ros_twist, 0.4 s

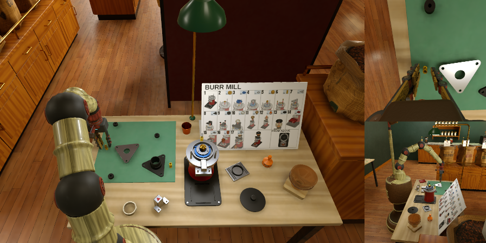R 648 -112 51, -1 0 -100, -46 -89 0, 32. Base. Camera -230 -119 1084, 59 -31 -75, -47 -88 -1

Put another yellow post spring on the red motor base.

twist: {linear: {x: -0.001, y: 0.001, z: -0.013}, angular: {x: 0.00, y: 0.00, z: 0.00}}
gripper: {position: 0.032}
cmd_vel: {linear: {x: 0.000, y: 0.000}, angular: {z: 0.000}}
